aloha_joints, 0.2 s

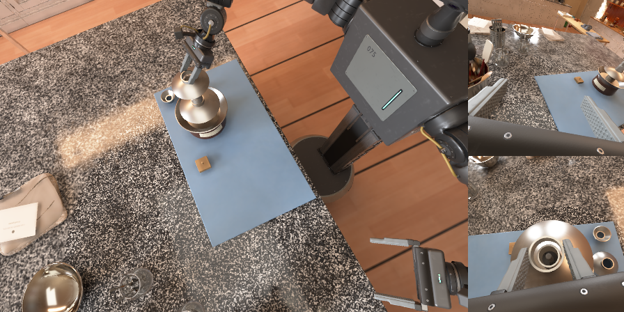R joints 111 53 -95 108 -70 -15 -44, 636 -335 365, 66 9 -74, 13 -99 0, 49. L joints -19 67 65 135 -68 11 -77, 421 431 405, 80 -47 -38, -48 -87 7, 110. Torso joints 890. Camera 655 245 1031, -6 -33 -94, -91 41 -8
[-0.337, 1.174, 1.137, 2.361, -1.180, 0.189, -1.346, 1.00, 1.943, 0.920, -1.649, 1.878, -1.214, -0.258, -0.767, 0.45, 0.890]

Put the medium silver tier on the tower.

[-0.337, 1.174, 1.139, 2.362, -1.181, 0.189, -1.345, 1.00, 1.944, 0.921, -1.649, 1.880, -1.214, -0.257, -0.767, 0.35, 0.890]
